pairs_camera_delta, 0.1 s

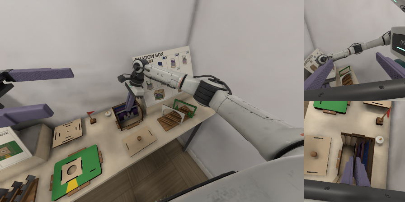R -141 43 594, -36 78 52, -51 -63 59, 8. L -203 -28 217, 96 -14 25, 28 65 -71, 128. Base. Camera 558, 0 -72 -70

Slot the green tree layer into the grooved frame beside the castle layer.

R: position x=+3 y=-15 z=-16 rotation rx=+0.0 ry=+0.4 rz=+0.3 grip=+16 | L: position x=+0 y=+0 z=+0 rotation rx=+0.0 ry=-0.1 rz=-0.1
